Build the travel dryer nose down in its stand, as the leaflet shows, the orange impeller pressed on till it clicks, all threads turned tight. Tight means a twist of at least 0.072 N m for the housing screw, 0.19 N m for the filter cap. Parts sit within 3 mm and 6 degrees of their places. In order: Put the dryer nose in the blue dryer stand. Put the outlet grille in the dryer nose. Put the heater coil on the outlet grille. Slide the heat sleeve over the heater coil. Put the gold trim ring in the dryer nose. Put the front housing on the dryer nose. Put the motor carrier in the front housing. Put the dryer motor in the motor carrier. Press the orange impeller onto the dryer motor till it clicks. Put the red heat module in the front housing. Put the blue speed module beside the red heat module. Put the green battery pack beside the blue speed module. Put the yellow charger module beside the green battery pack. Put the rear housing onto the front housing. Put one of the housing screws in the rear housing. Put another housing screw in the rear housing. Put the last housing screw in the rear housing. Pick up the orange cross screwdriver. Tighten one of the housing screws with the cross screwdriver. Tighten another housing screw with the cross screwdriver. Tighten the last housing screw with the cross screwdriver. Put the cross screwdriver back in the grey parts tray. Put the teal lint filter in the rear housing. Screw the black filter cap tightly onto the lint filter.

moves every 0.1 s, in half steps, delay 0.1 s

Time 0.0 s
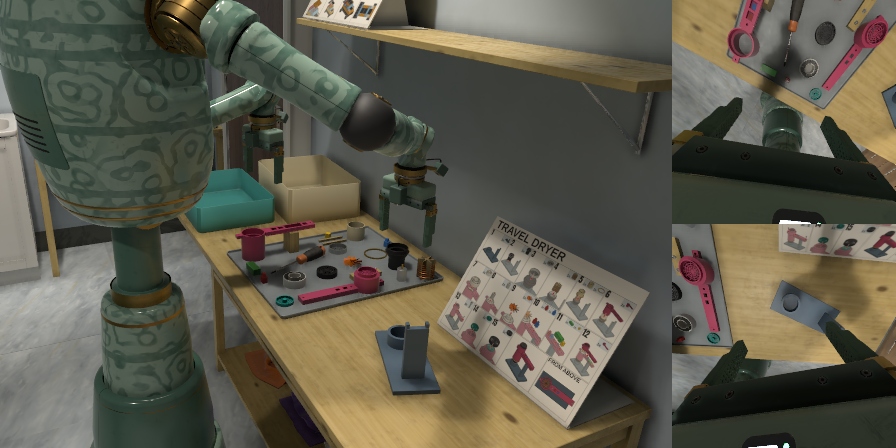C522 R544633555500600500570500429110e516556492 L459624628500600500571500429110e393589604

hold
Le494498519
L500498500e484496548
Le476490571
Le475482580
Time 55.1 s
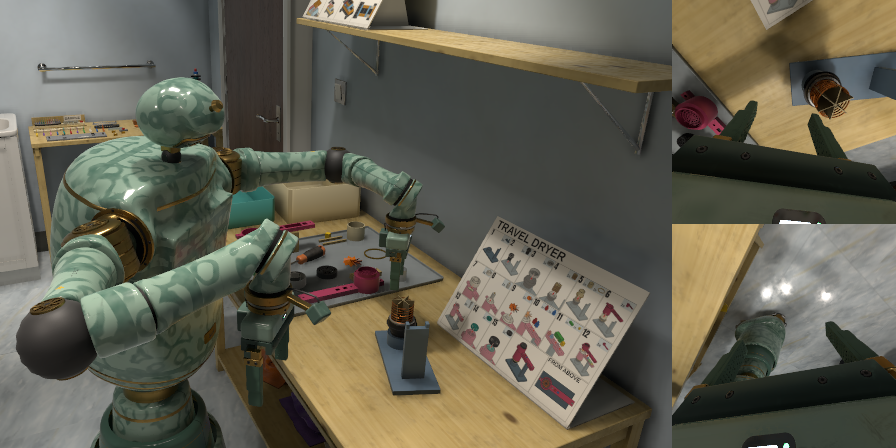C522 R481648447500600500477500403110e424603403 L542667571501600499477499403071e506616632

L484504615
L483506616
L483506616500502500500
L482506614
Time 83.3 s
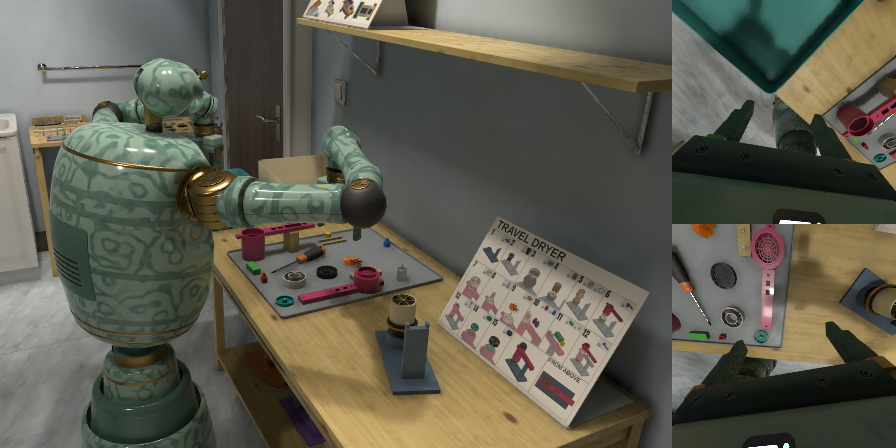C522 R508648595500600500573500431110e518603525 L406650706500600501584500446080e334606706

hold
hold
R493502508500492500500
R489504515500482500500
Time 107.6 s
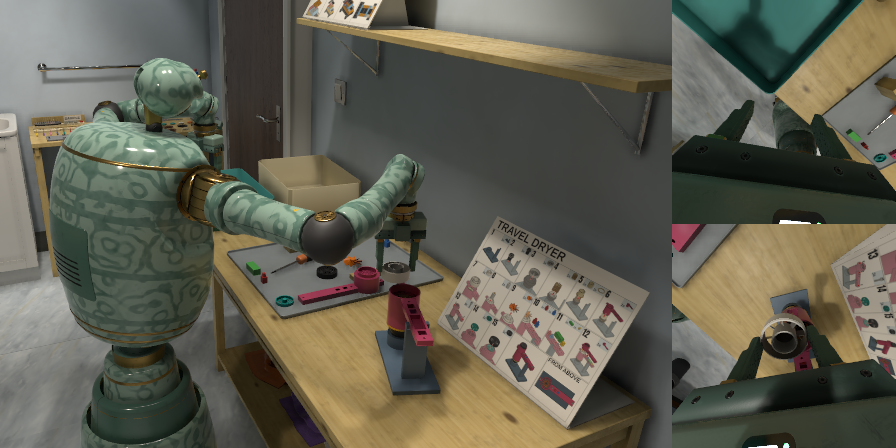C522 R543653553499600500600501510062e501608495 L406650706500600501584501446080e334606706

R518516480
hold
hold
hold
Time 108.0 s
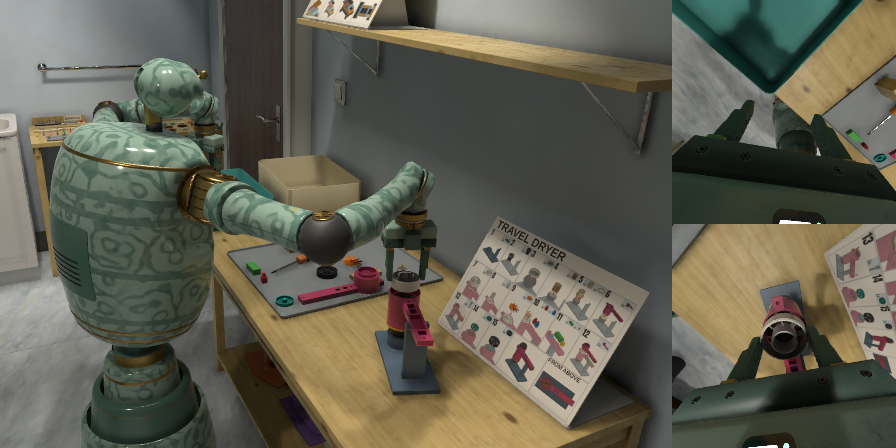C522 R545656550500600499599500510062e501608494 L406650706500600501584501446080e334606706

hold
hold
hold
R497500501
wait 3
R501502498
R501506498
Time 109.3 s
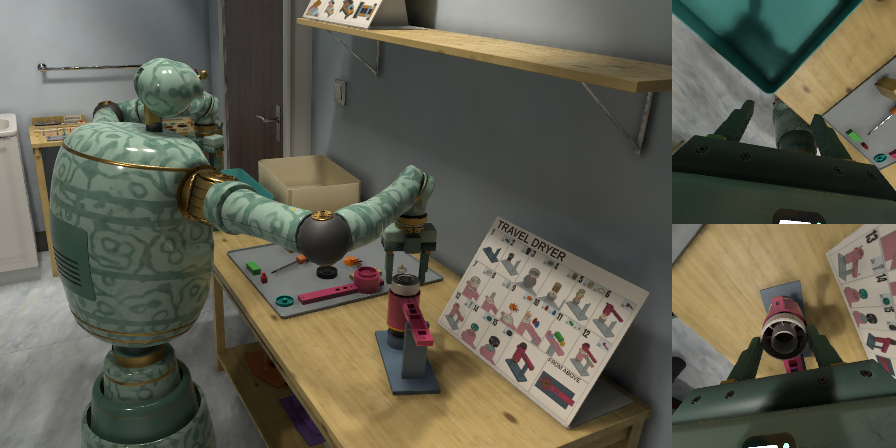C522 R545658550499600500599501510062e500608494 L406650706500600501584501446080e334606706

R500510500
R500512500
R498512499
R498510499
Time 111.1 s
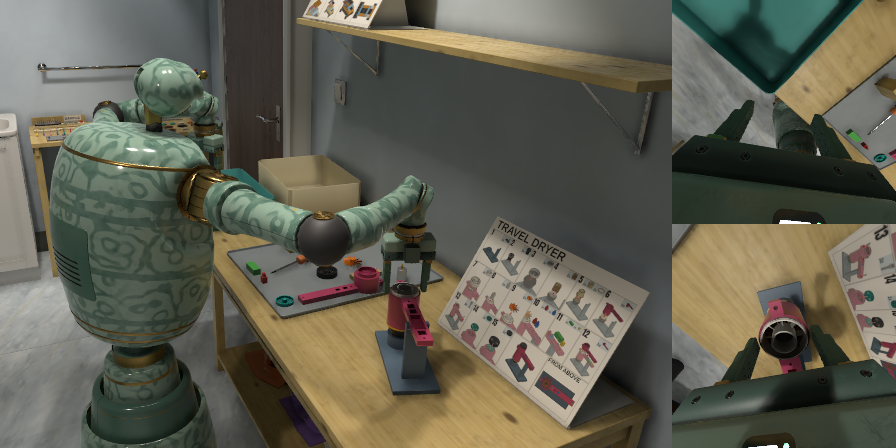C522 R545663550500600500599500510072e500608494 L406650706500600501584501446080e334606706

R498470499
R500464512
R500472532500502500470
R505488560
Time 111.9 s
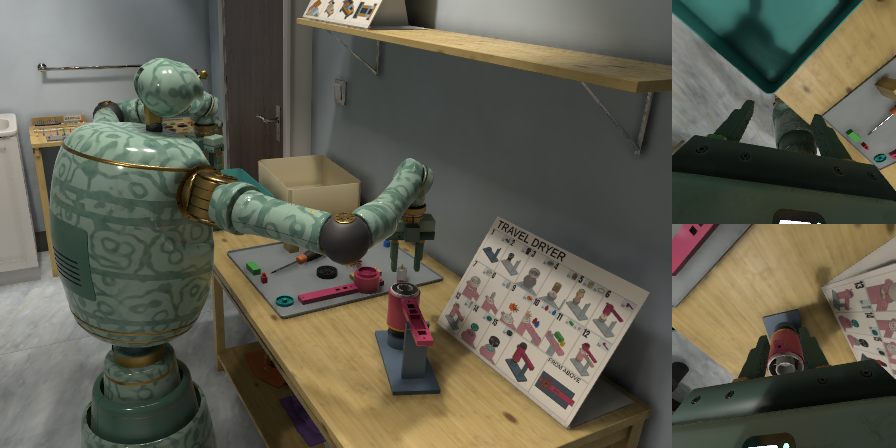C522 R547659569500600499600501509042e510613506 L406650706500600501584501446080e334606706

R510528604
R509530602
R509534602501502498500
R509534602
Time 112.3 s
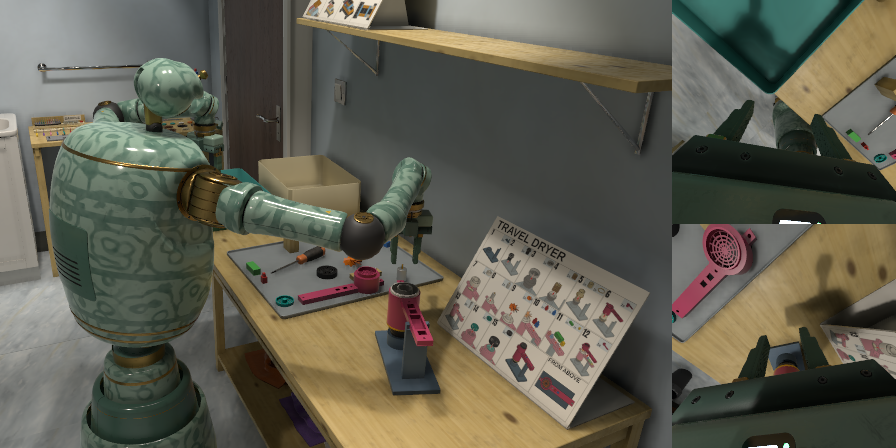C522 R549665591499600499600501508042e518620525 L406650706500600501584501446080e334606706

R509536602
R509538602
R509540602503502499500
R510542597
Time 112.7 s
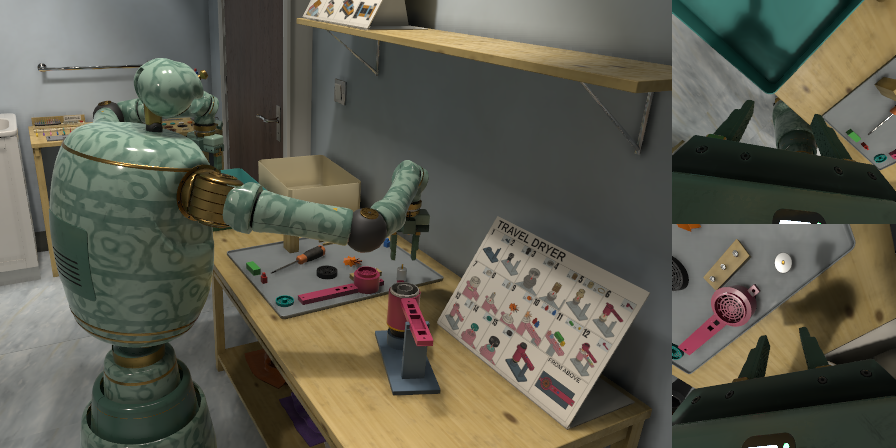C522 R552674615499600500600501507042e521626551 L406650706500600501584501446080e334606706

R510544593501502498500
R509540574
R506534551
R504522525
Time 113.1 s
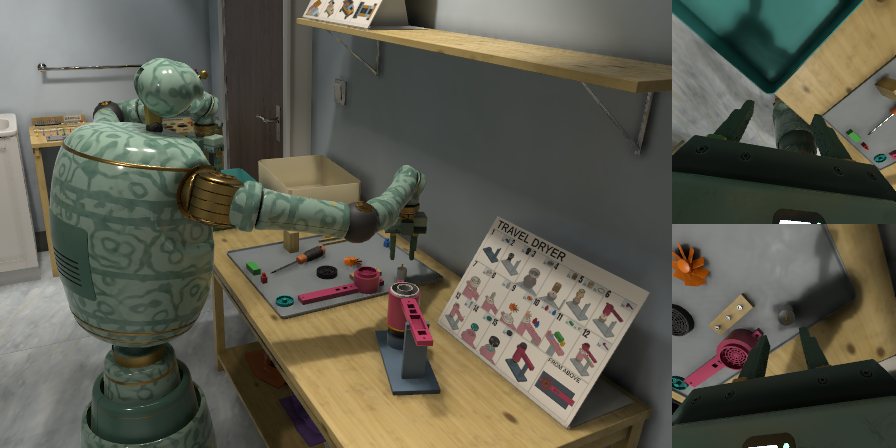C522 R553682630499600499600501506042e518629566 L406650706500600501584501446080e334606706

R502510508
hold
hold
hold
hold
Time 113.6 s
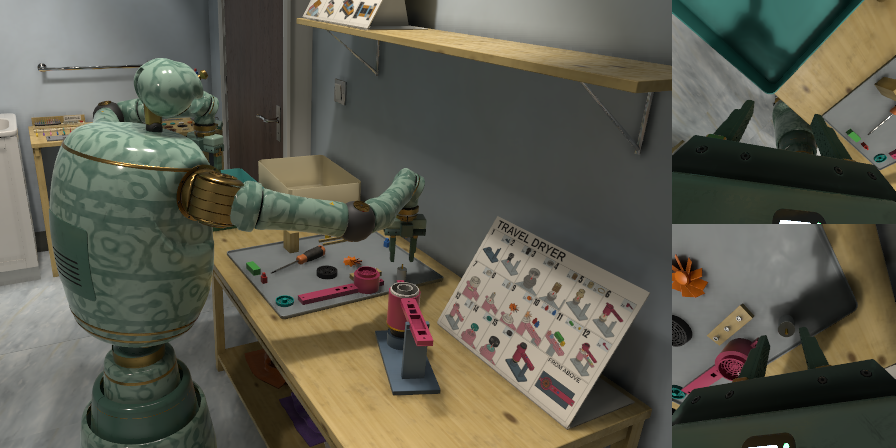C522 R554684632500600500600500506042e517630570 L406650706500600501584501446080e334606706

R501498498
hold
R501498498
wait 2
R502518501
R505536503
R503544502
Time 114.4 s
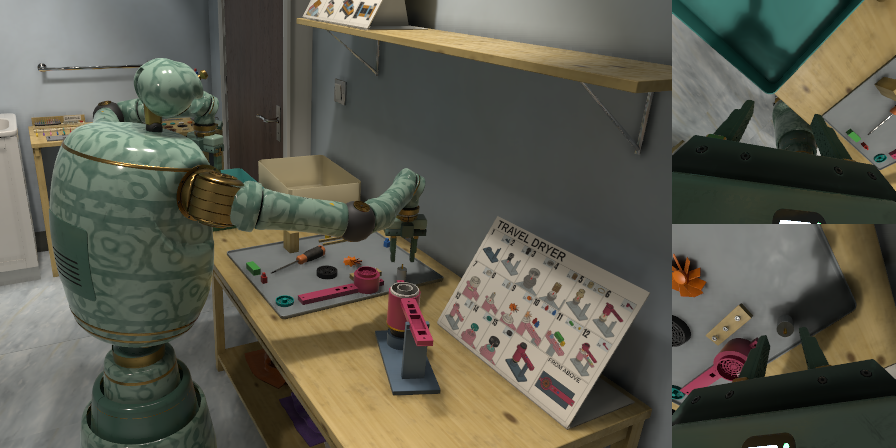C522 R554686632500600500600500506042e516632572 L406650706500600501584501446080e334606706

R502536501
R500522500
hold
hold
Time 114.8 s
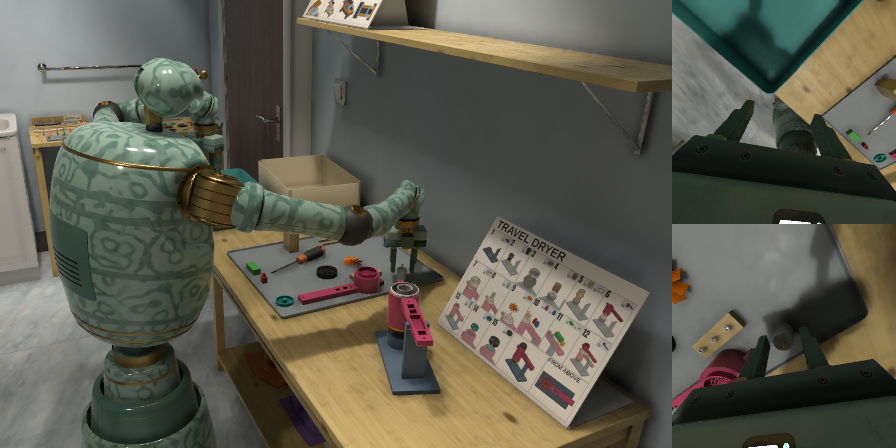C522 R555693633500600500600500506042e515634573 L406650706500600501584501446080e334606706

R498498499500500500478
hold
hold
hold
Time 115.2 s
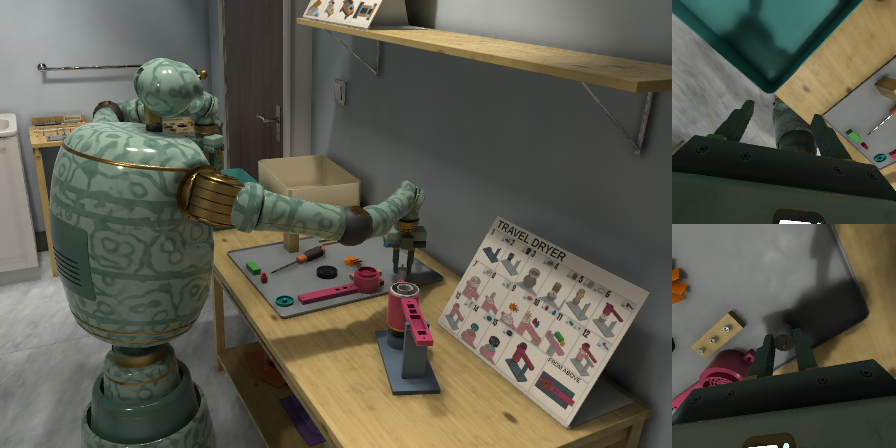C522 R555693633500600500600500506026e515634573 L406650706500600501584501446080e334606706

hold
R501498498500500500492
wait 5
R497498501
hold
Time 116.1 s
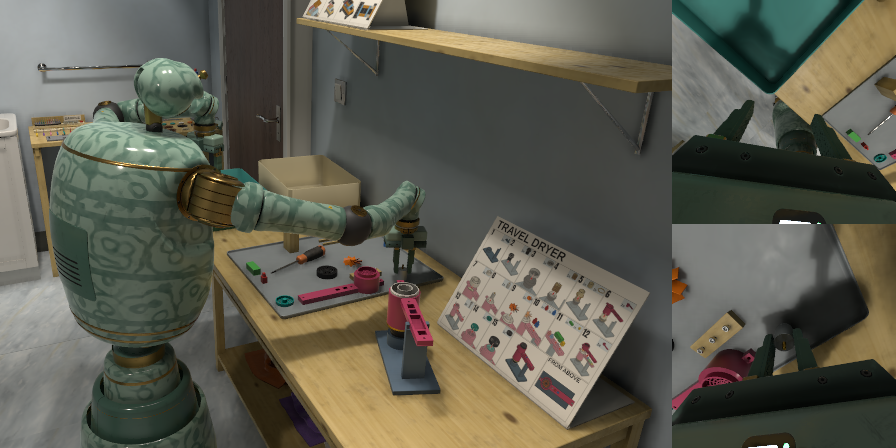C522 R555693633500600500600500506026e515634573 L406650706500600501584501446080e334606706

hold
hold
R498478492
R497456480
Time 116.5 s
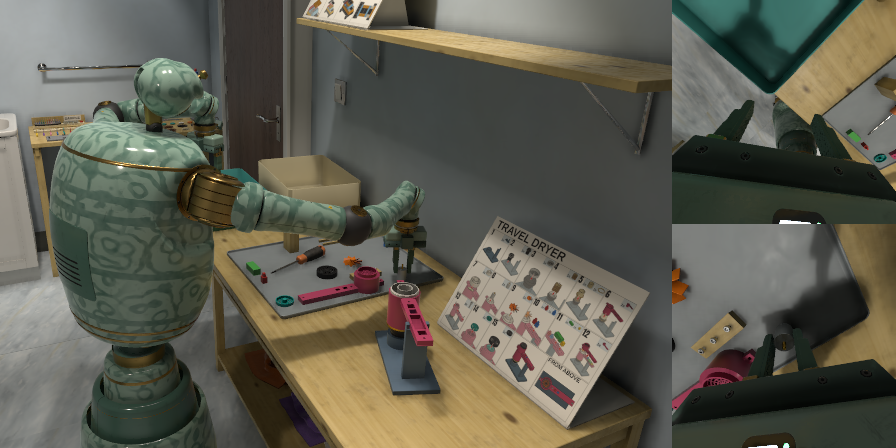C522 R554691632500600500600500506026e515633572 L406650706500600501584501446080e334606706

R496438459e522472444
R493432439
R491430422500498500500
R489434413
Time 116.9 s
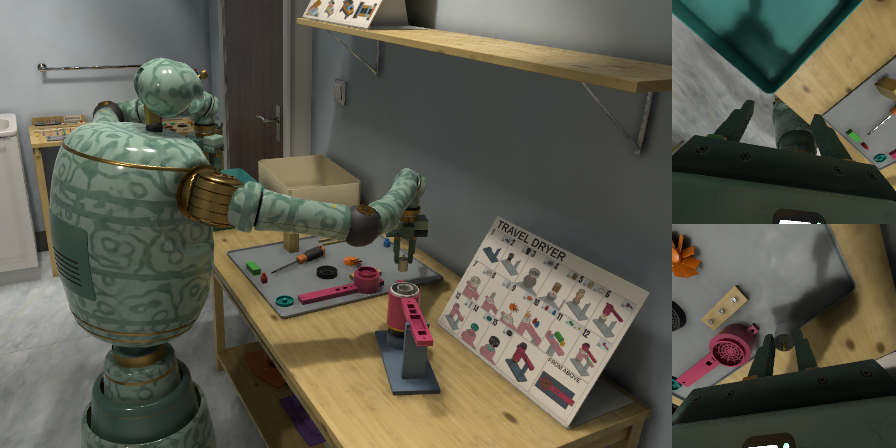C522 R553678621501600500600499507026e520628557 L406650706500600501584501446080e334606706

R489440409499498502500
R490444407
R489448405499498502500
R489452402
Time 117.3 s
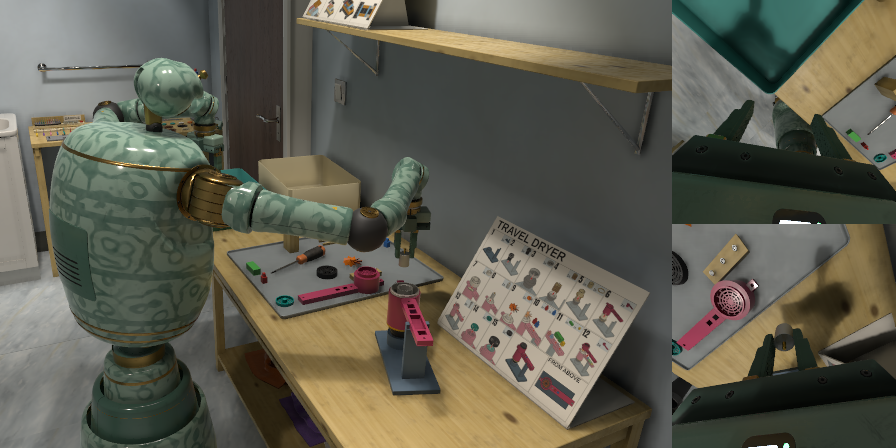C522 R551668605501600500600499508026e521623542 L406650706500600500584500446080e334606706

R489454402499498502500
R489456402499498502500
R490458400499498502500
R489462397499498502500
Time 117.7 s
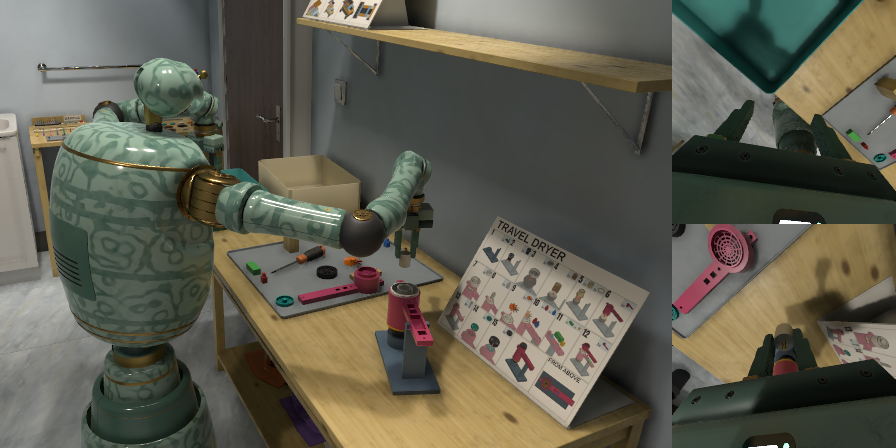C522 R549658582500600500600500510026e516616519 L406650706500600500584500446080e334606706

R489464397
R489468397499498502500
R489474397
R489482405498498499500
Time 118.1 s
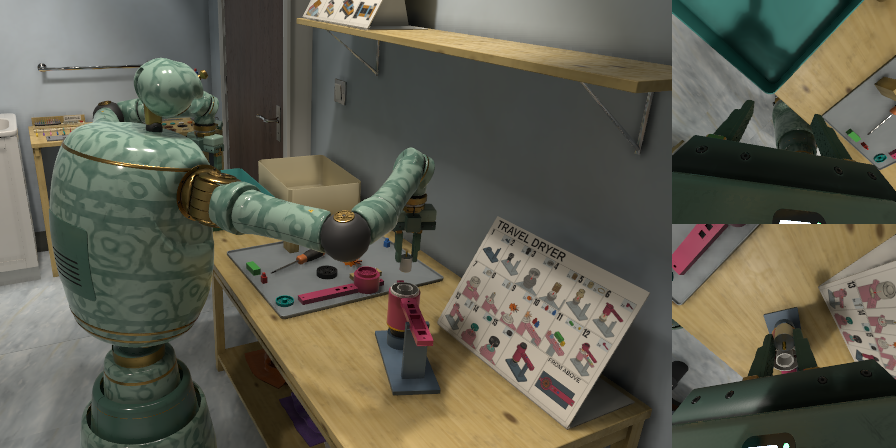C522 R547652564500600500599500511026e510612506 L406650706500600500584501446080e334606706

R492496424
R494508449500498500500
R498508476
hold
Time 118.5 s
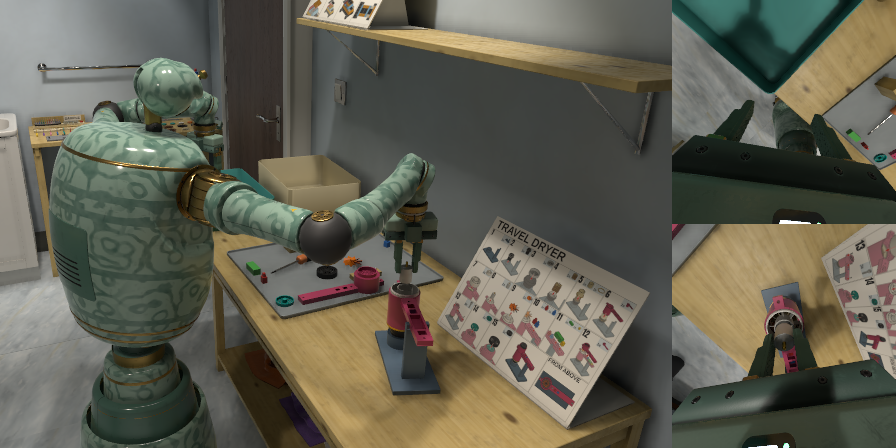C522 R545652550500600500599500512026e500608494 L406650706500600501584501446080e334606706

R498500499
hold
hold
R500504500
R500508500
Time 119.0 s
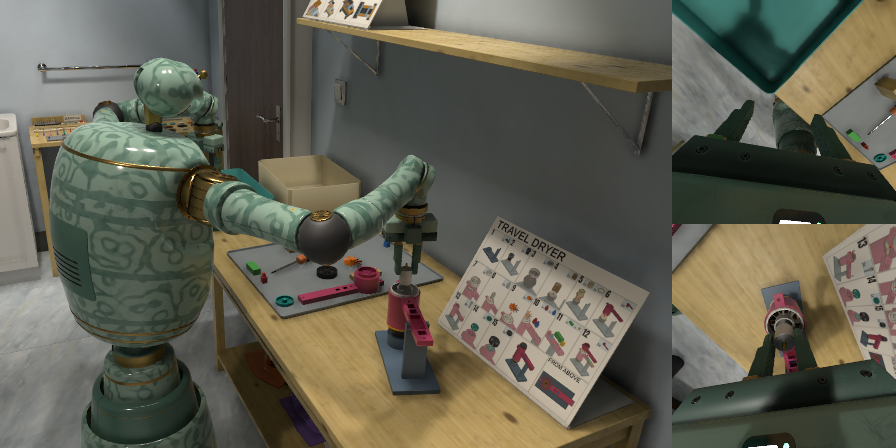C522 R545652550500600500599500512026e500608494 L406650706500600501584501446080e334606706

R500510500
R500510500
R500510500
R500510500
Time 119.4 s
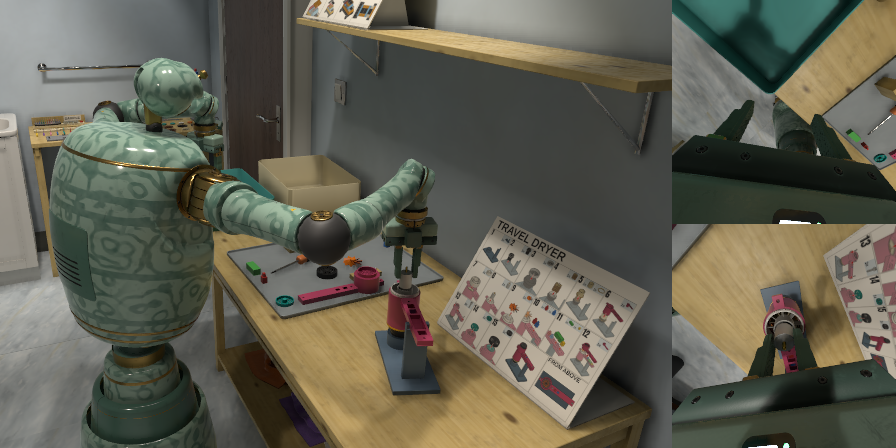C522 R545654550500600500599500512026e500608494 L406650706500600501584501446080e334606706

R498510499
R498510499
R498510499502500501500
R500510500
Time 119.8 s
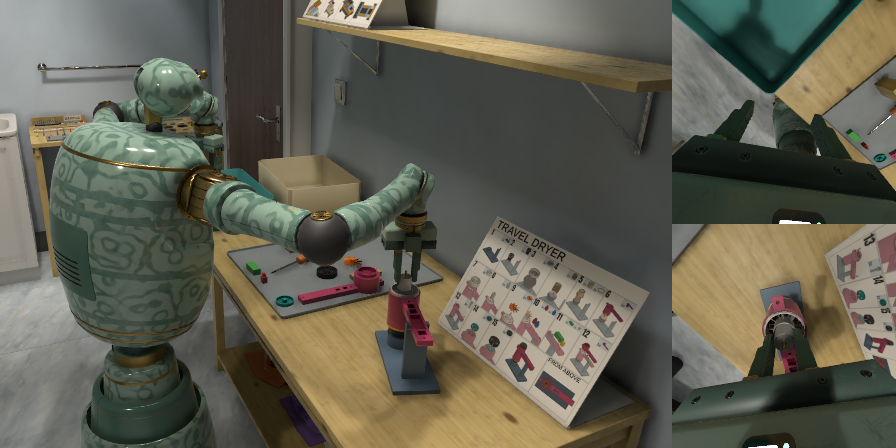C522 R545657550500600500599500512026e500608494 L406650706500600501584501446080e334606706

R500512500
R500512500
R498510499
R498510499
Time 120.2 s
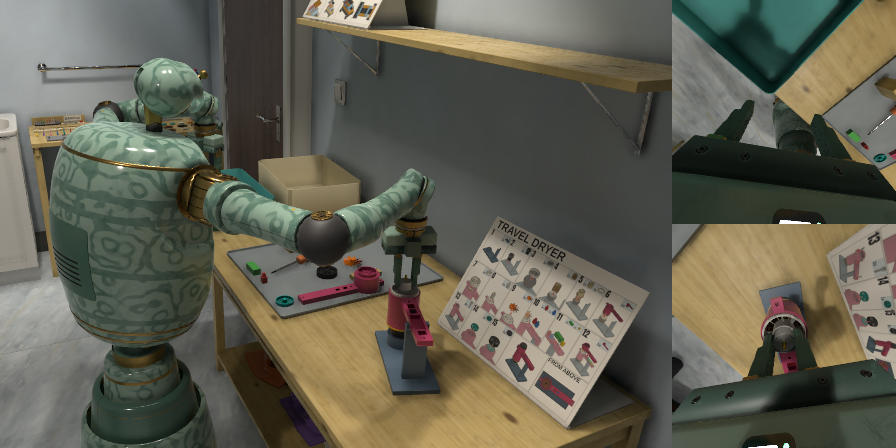C522 R545660550500600501599500512026e500608494 L406650706500600501584501446080e334606706

R498508499
hold
hold
R500502500500500500510
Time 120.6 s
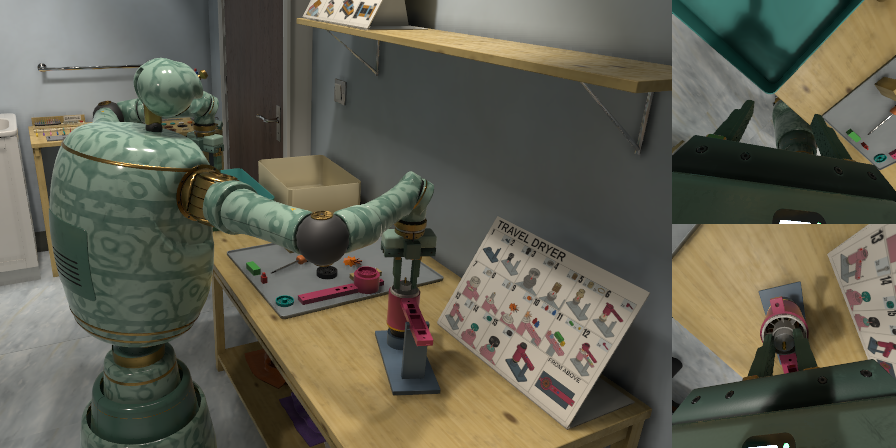C522 R545660550500600501599500512026e500608493 L406650706500600501584501446080e334606706

hold
hold
hold
R498488499
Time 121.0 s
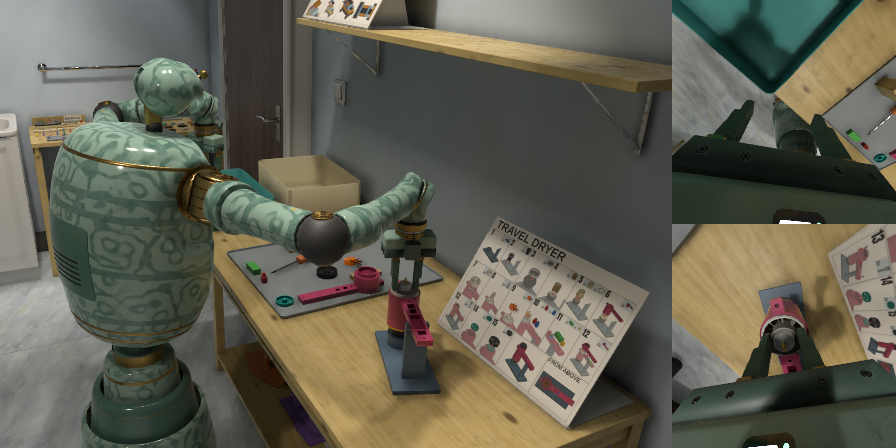C522 R545661550500600501599500512036e500608493 L406650706500600501584501446080e334606706

R500470500
R497462510
R492474530
R486494557500498500494
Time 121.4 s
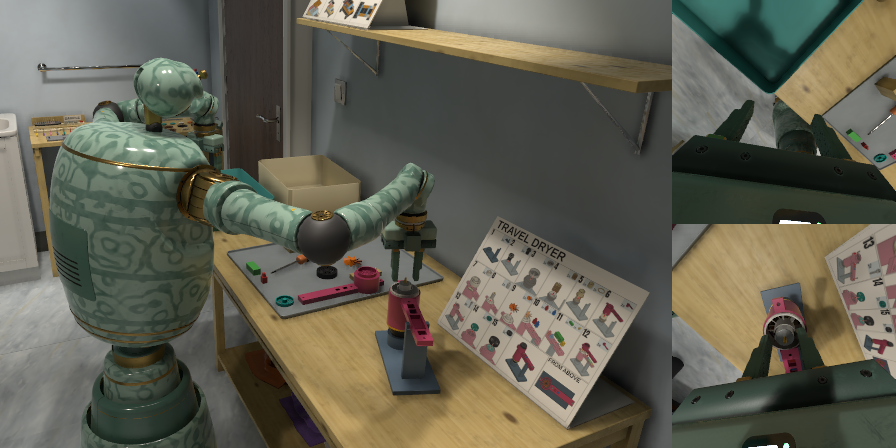C522 R545655551500600501599500512036e500608494 L406650706500600501584501446080e334606706

R481508583
R476518599500496500500
R473522604
R473526604500496500500
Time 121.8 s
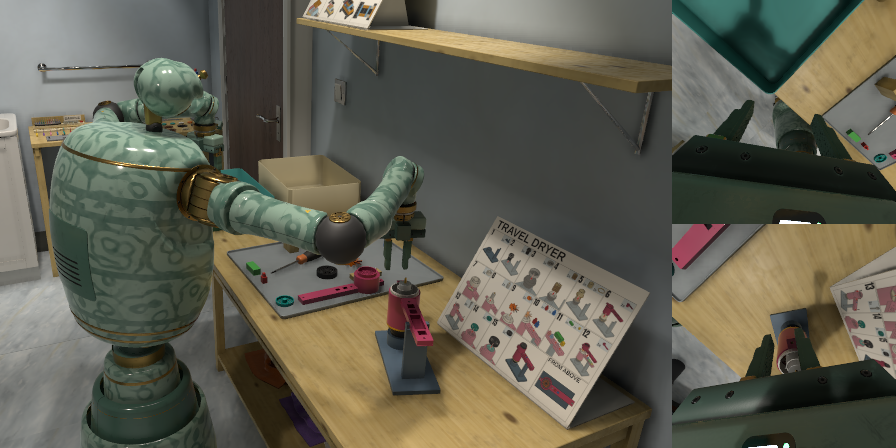C522 R541658569500600500599500514030e508612503 L406650706500600501584501446080e334606706

R472528606e542522581
R475528605500496500500
R475528605
R473532604502496501500
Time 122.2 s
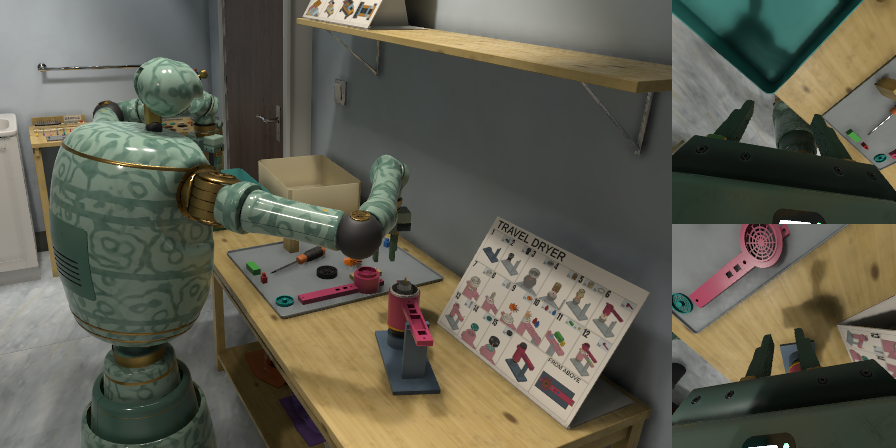C522 R535664594500600499599500517030e518618524 L406650706500600501584501446080e334606706

R473532604
R474532603501496498500
R474532603
R474534603501496498500
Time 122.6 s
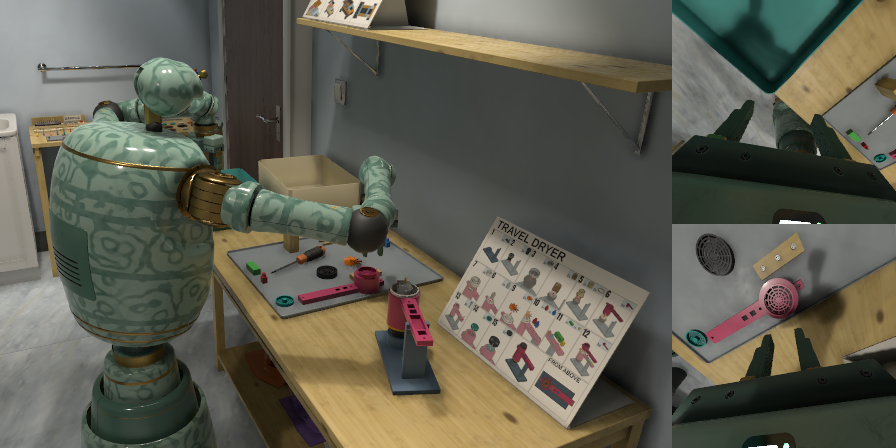C522 R530670613500600500598500519030e521622539 L406650706500600501584501446080e334606706

R474536603
R475538601502496501500
R475542601
R477544597
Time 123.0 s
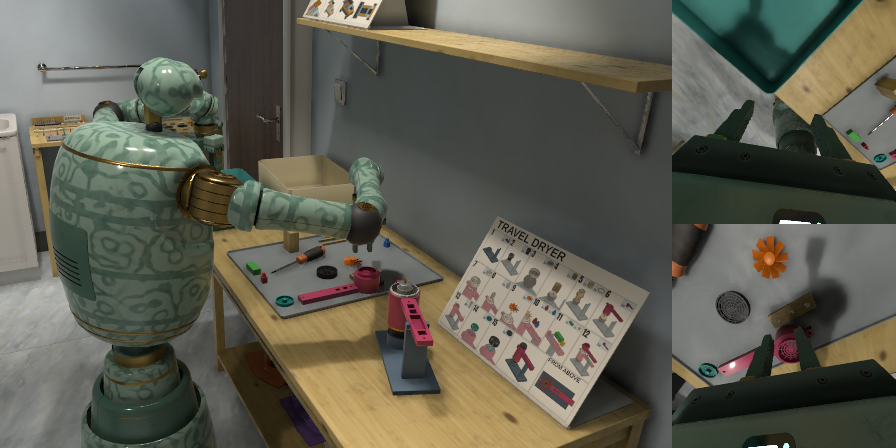C522 R525679637499600499598501521030e518629566 L406650706500600501584501446080e334606706

R477546595501498498500
R480546581501496498500
R486544558
R494532531
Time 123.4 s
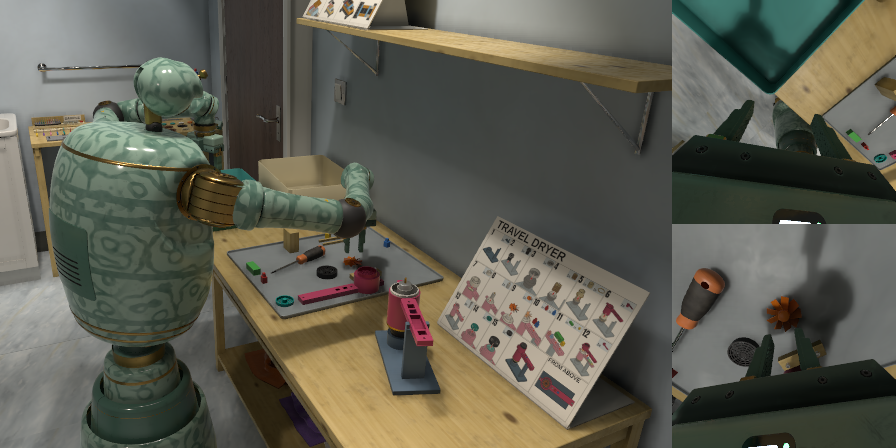C522 R521688653500600499597501523030e512632580 L406650706500600501584501446080e334606706

R499516511
hold
hold
hold
hold
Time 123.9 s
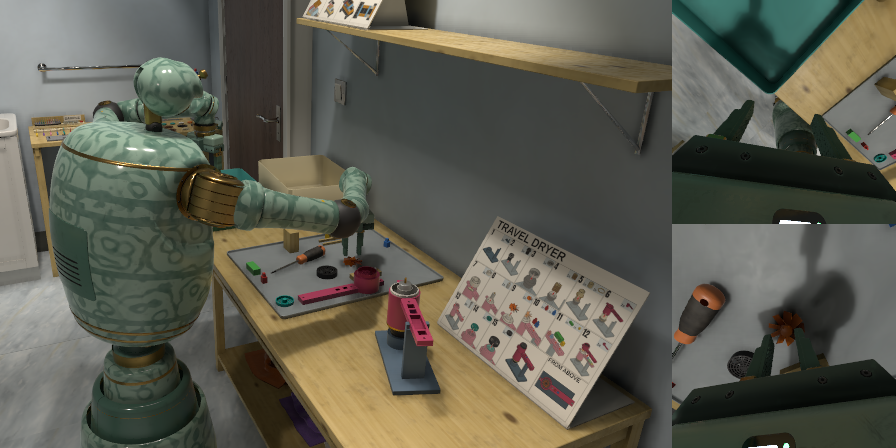C522 R520691656500600500597500523030e509634584 L406650706500600501584501446080e334606706

R503500499
hold
R501500498
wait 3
R503508504
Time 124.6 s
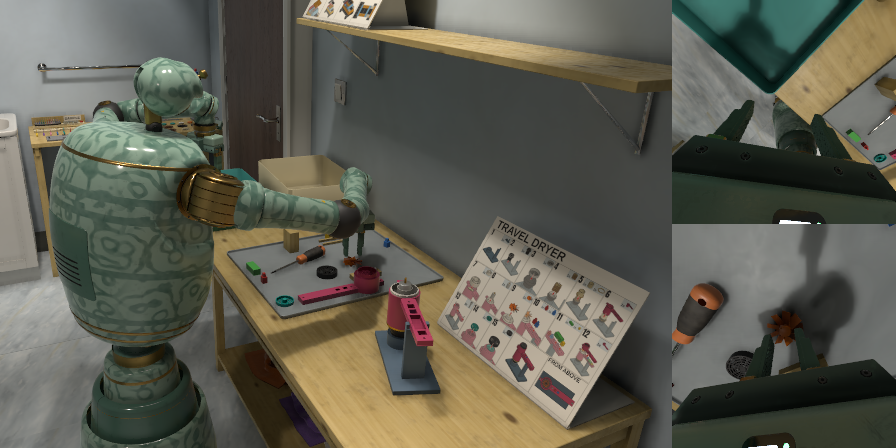C522 R521691655500600500597500523030e509635584 L406650706500600501584501446080e334606706

R504516505
R503520504
R499518502
R500512500
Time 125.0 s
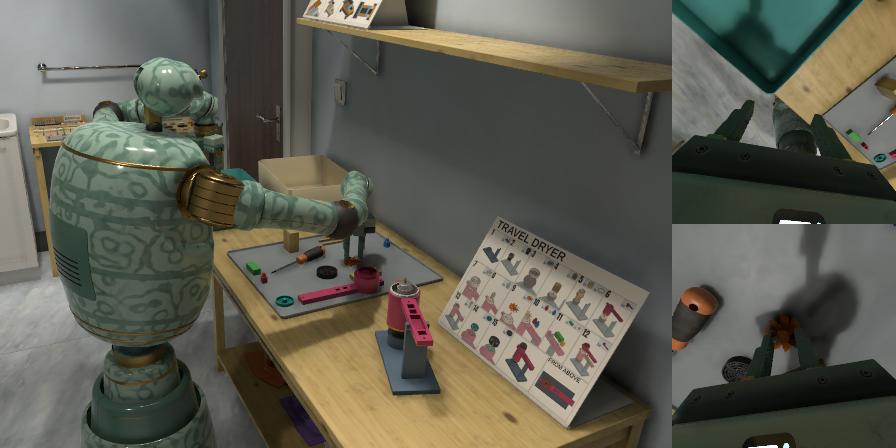C522 R521695656500600500597500523030e508636585 L406650706500600501584501446080e334606706

R500504500
hold
hold
R498502499502500501478
hold
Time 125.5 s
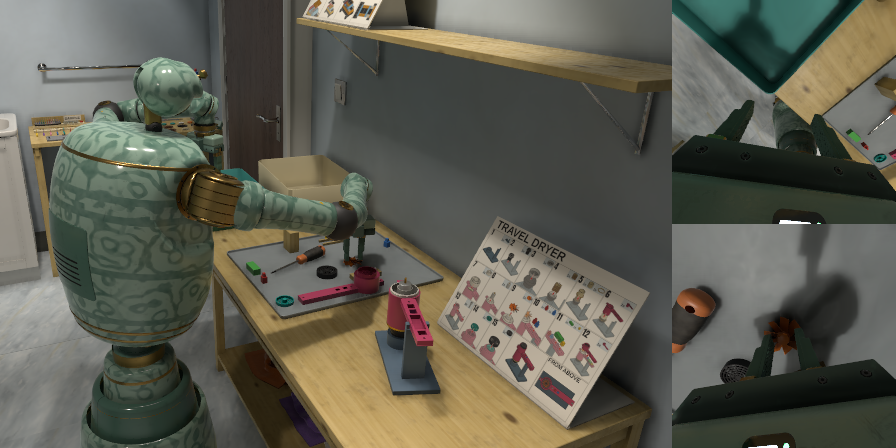C522 R521695656500600500597500523022e508636586 L406650706500600501584501446080e334606706

R500502500500500500500
hold
hold
hold
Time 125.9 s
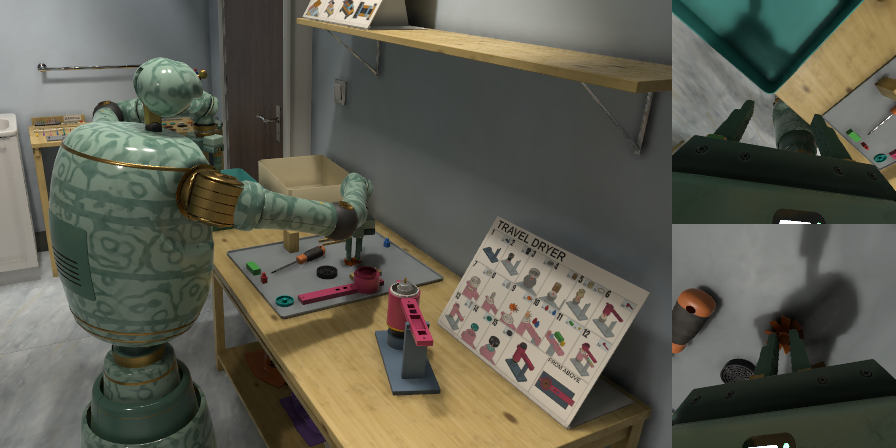C522 R521695656500600500597500523016e508636586 L406650706500600501584501446080e334606706

R503484486
R506466469
R513450445500498500500
R517446425
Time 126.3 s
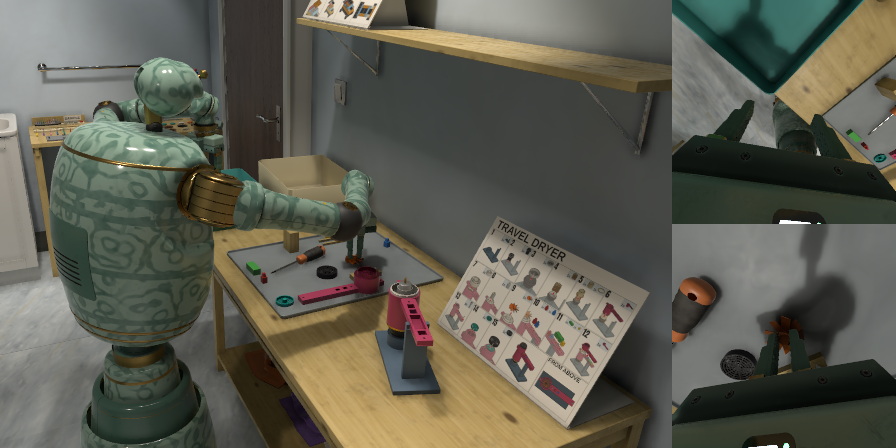C522 R522691652500600500597500523016e510635582 L406650706500600500584501446080e334606706

R519444412499498502500
R520444408499498502500
R521446406
R522450404499498502500
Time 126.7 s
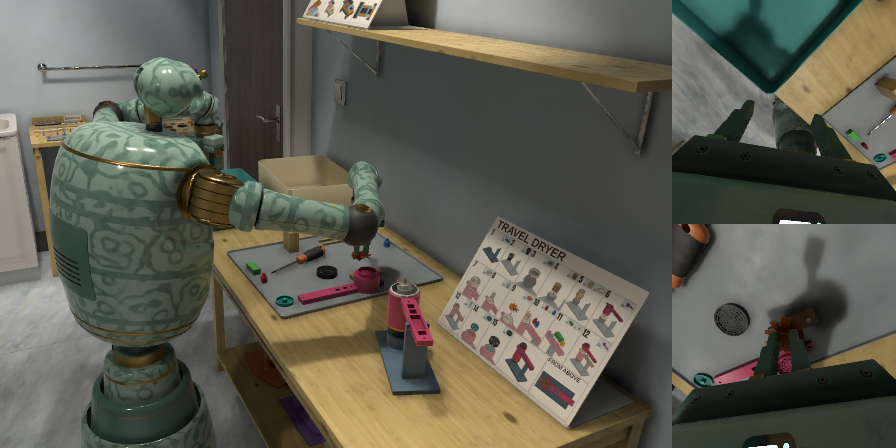C522 R527679632500600501597500525016e519629560 L406650706500600500584500446080e334606706

R522452404
R523452403497498501500
R523452403497498501500
R521454402499498502500
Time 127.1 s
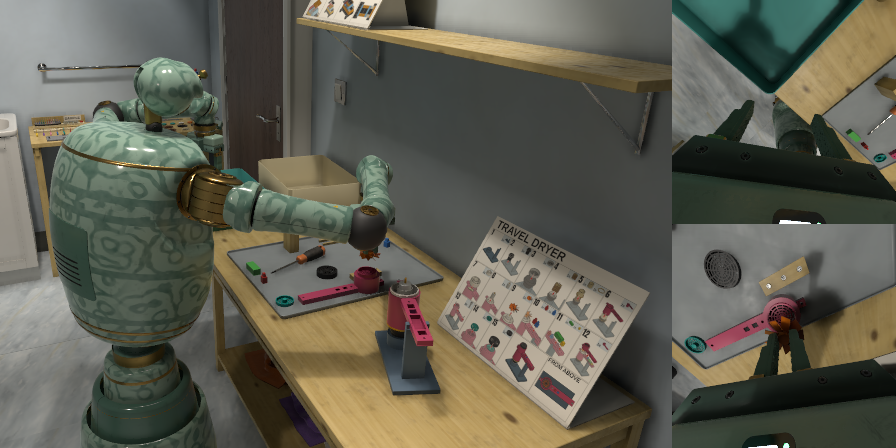C522 R531670615500600500597500526016e521624546 L406650706500600500584500446080e334606706

R521456402500496500500
R523456403
R523456403
R522458400499498502500
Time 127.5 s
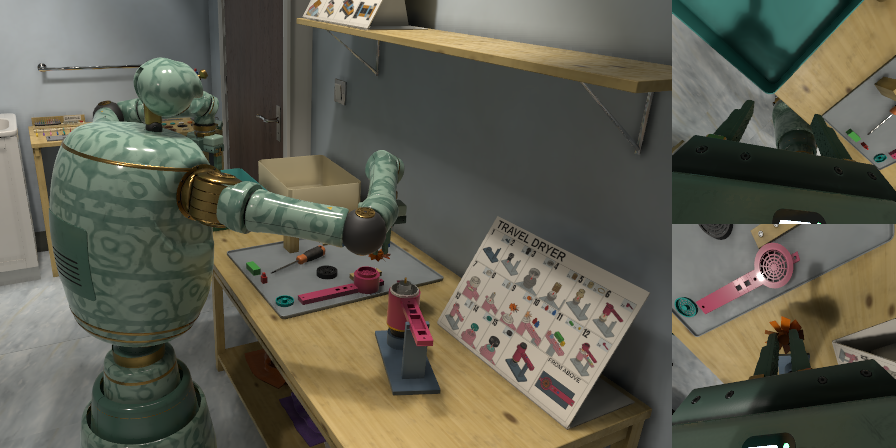C522 R535661595500600501596500528016e519618527 L406650706500600500584500446080e334606706

R522460400
R524460401498498499500
R525462399498498499500
R522466400
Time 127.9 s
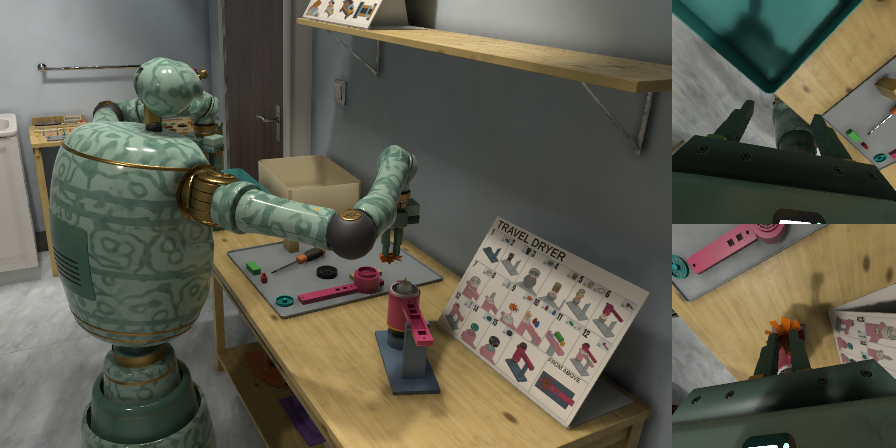C522 R540653574500600501596500529016e513613511 L406650706500600501584501446080e334606706

R521470402499498502500
R521476406
R517492425500498500500
R511504449
